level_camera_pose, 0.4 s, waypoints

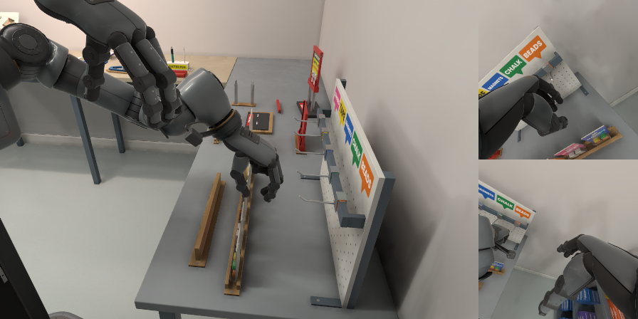R -132 152 380, 0 100 0, 92 0 -39, 96, tips 17 -13 122, 29 106 123, 6 107 125, -18 107 121. L 36 405 526, 0 100 -1, -99 0 11, 23, tips 17 -29 123, 26 -73 125, 6 -65 124, -13 -40 66. Base. Camera 638, 1 53 85, 100 -1 0
R467538345500600500592500461096t500500500i500500500m500500500r500500500 L509601382500600499401500511023t500500500i500500500m500500500r500500500 B500500500

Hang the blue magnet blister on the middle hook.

L501621383499600499401500511022t500502500i500506500m500499500r500499500
